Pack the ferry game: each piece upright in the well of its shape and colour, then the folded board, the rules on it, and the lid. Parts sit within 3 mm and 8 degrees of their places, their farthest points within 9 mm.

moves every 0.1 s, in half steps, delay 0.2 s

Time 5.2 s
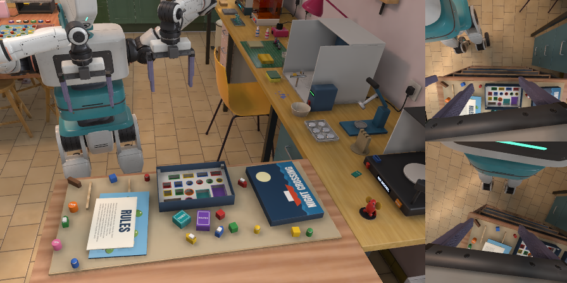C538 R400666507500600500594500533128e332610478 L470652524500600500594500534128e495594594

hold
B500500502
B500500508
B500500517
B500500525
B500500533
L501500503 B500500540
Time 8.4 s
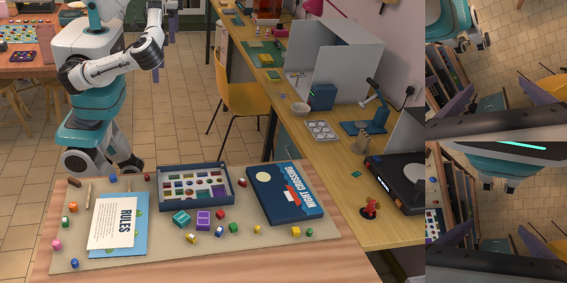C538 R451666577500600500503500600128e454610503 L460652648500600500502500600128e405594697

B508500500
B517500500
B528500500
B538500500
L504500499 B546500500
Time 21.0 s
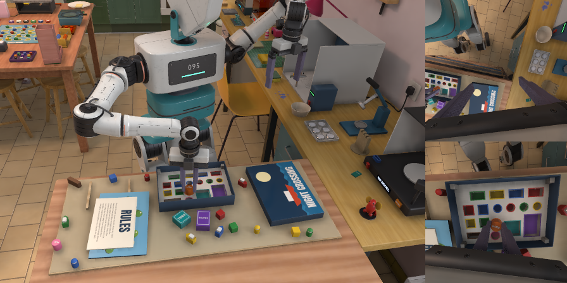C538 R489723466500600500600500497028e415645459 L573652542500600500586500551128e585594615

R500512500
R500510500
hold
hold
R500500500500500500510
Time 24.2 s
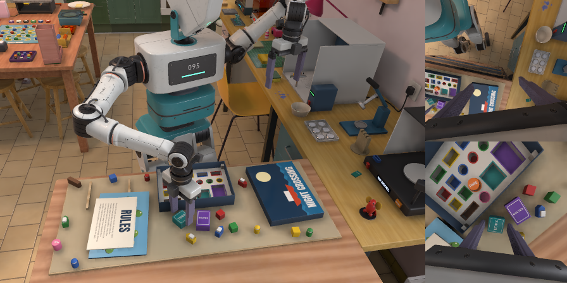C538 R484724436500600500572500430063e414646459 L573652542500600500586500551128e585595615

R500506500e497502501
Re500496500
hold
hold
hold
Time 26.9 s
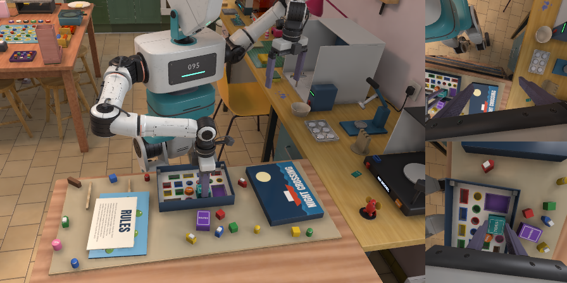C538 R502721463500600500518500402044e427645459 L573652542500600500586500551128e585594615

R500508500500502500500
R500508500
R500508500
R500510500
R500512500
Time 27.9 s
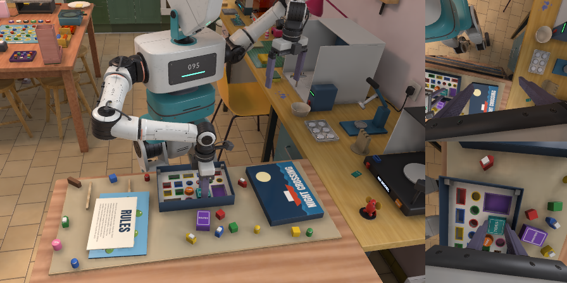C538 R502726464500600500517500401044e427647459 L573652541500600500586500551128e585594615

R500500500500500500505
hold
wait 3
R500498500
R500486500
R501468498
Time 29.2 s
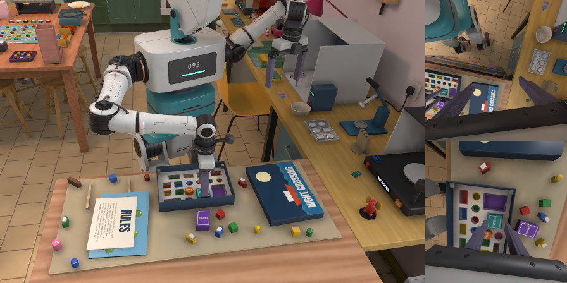C538 R501716462500600500512500401049e426642458 L573652541500600500586500551128e585594615

R482510398500554500496
R482522398500556500500
R483526400500554500500
R485524407497546501500
R485520420497534501500
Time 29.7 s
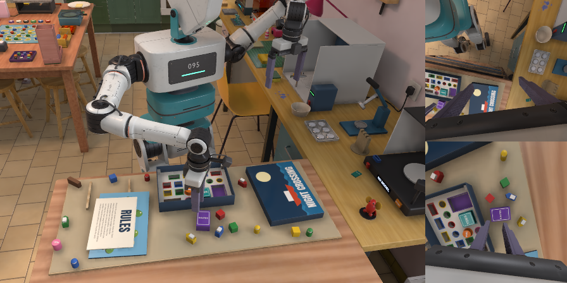C538 R497715437500600501468501405036e425642458 L573652542500600500586500551128e585594615

R490512441498522499500
R495506460498512499500
R499504478
hold
R500500500498500499500
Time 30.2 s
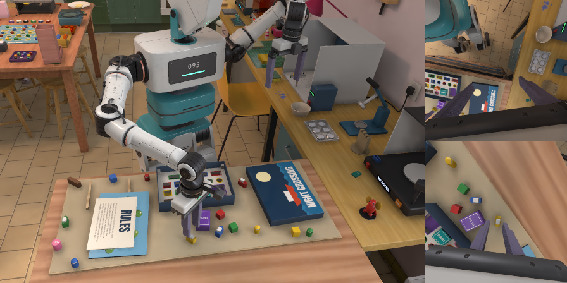C538 R493719418500600501442501418036e431645459 L573652541500600500586500551128e585594615

R500500500
R500502500
R499516502500502500500
R499532504
R499534502
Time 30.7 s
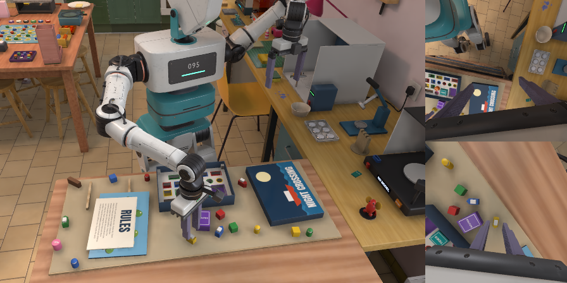C538 R493719417500600500442500419036e431645459 L573652541500600500586500551128e585594615

R500526500500500500476
R500516500
R500508500
hold
hold
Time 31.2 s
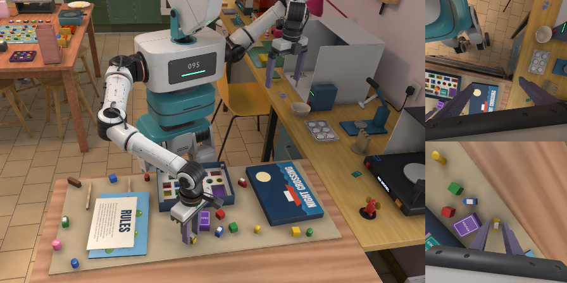C538 R493727417500600500441500419036e431649459 L573652541500600500586500551128e585594615

hold
hold
R501482503500498500500
R498462510500494500500
R497444533500488500500
R494440562500480500500
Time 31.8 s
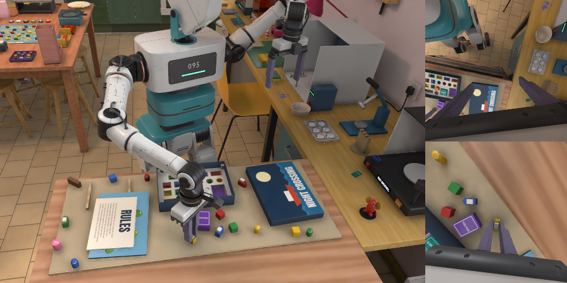C538 R493727417500600500441500419017e431648459 L573652541500600500586500551128e585594615

R494448587500472500500
R491464605502466501500e452474502
R488480615503462503500
R489490617503460503500
R491500618502458501500
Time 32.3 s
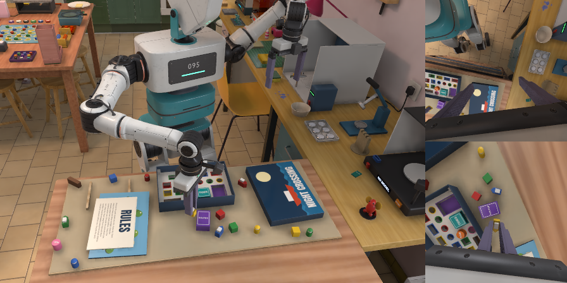C538 R492713433501600499457499410017e419640459 L573652542500600500586500551128e585594615

R491508618502458501500
R491514618504462501500
R492520614504464501500
R493528602502470501500
R493532585502478501500e516510497
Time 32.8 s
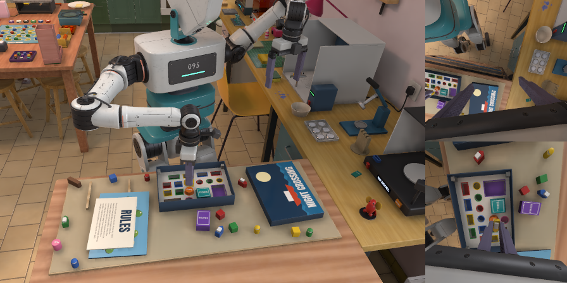C538 R489712468500600499497499400017e415640459 L573652542500600500586500551128e585594615

R494532557503486499500
R499528532503492499500
R500518513502496501500
hold
R500500500
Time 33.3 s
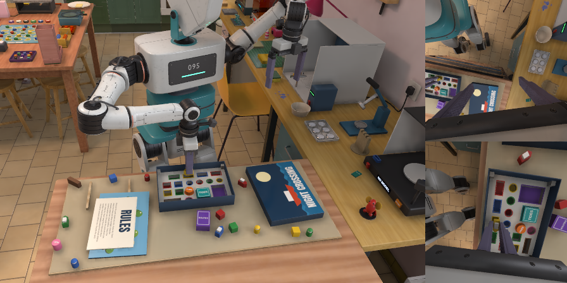C538 R488720487500600500516500401017e418643459 L573652542500600500586500551128e585594615

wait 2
R500502500
R500506500
R500508500
R500510500
R500510500
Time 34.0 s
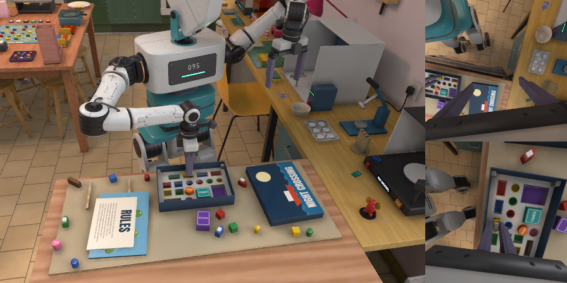C538 R487721488500600500517500401017e419644459 L573652542500600500586500551128e585594615

R500508500
R500508500
R500510500
R500512500
R498512499
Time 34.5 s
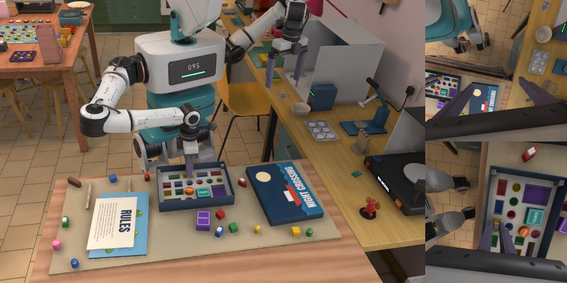C538 R487724488500600500517500401017e419646459 L573652542500600500586500551128e585594615

R498508499
R500504500
hold
hold
R500500500500500500510
R500500500500500500505
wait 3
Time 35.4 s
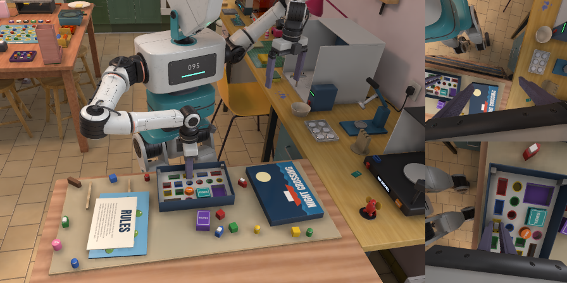C538 R487726487500600500517500401017e419647459 L573652541500600500586500551128e585594615

hold
hold
hold
R500492500
R500474500
R490464492500502500500
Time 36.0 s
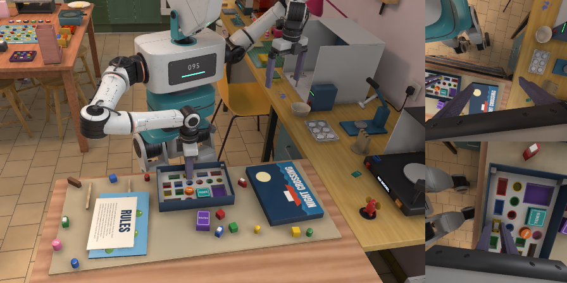C538 R487726488500600500517500401022e419647459 L573652541500600500586500551128e585594615

R473464475500506500500
R450470456500512500500
R426476439500520500500
R414480426500526500507e391484530
R408486424500530500500
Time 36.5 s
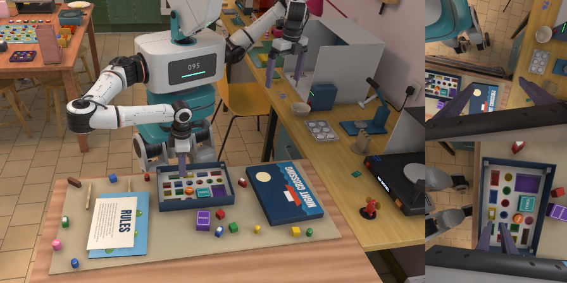C538 R479717481500600500510500401022e410643460 L573652541500600500586500551128e585594615

R409490422499532502514
R409492422499534502500
R409492422499538502521
R407494421499540502500
R407496421499538502500
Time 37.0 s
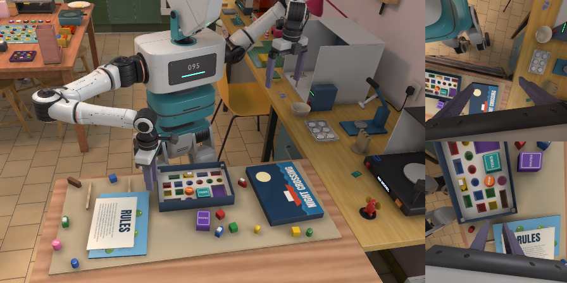C538 R454714459501600500479500402043e382642471 L573652541500600500586500551128e585594615

R407498421499538502500
R409500422499540502500
R409502422499540502500
R409502422497538501500
R409504422497536501500e490496509
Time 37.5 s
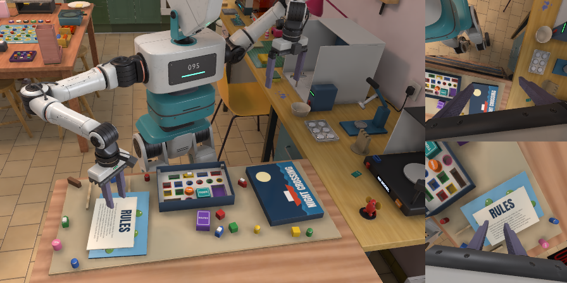C538 R428713438500600501445501417043e368643482 L573652542500600500586500551128e585594615

R409506422497534501500e500496500
R410510420499530502500e507498492
R414514426499526502500e514502486
R424516434497520501500e516502480
R443518447497514501500e518502481
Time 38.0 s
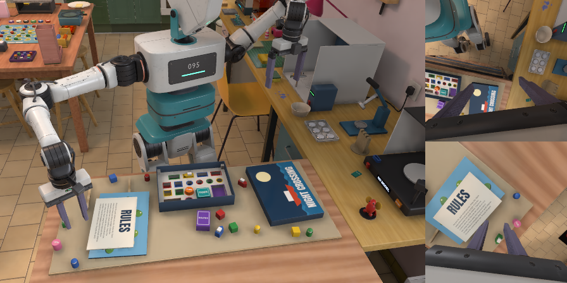C538 R403714417500600501421501439043e367643483 L573652541500600500586500551128e585594615

R464520465497510501500e514504484
R483518481e508504490
R495510492e504502495
Re501500498
hold
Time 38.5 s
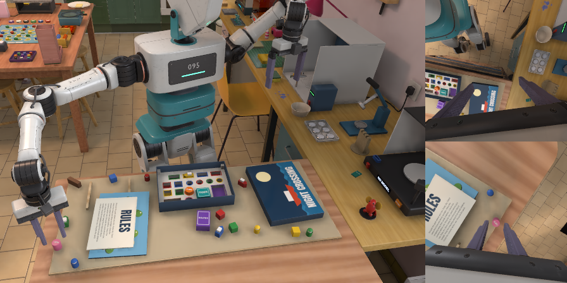C538 R391719407500600500415500448043e371644479 L573652541500600500586500551128e585594615

hold
R501518503
R501534503
R499534502
R500524500500500500477
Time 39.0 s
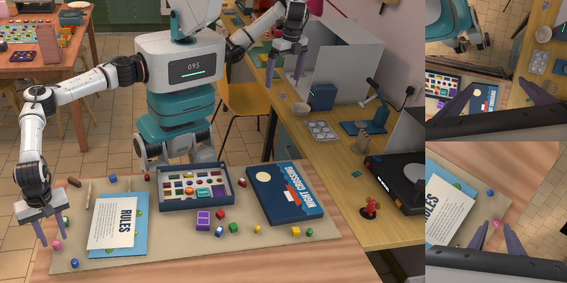C538 R391722407500600500415500447043e371644479 L573652542500600500586500551128e585594615

R502514501
R502508501
hold
hold
hold
